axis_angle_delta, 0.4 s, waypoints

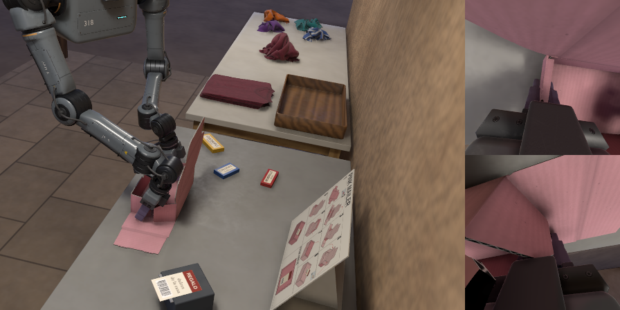R 428 -137 21, -37 -16 -92, 41 -91 0, 37. L 360 105 25, 30 15 -94, 44 -90 0, 14. Base. Camera 1333 -995 1013, -48 71 -51, 78 62 12

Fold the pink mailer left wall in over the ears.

right position: -0.4 -0.1 -0.1; rotation: -0.25 0.97 -0.03 1.0
left position: -0.3 0.1 -0.2; rotation: -0.25 0.12 -0.96 0.6; gripper: 0.0
base: 0.0 0.0 0.0
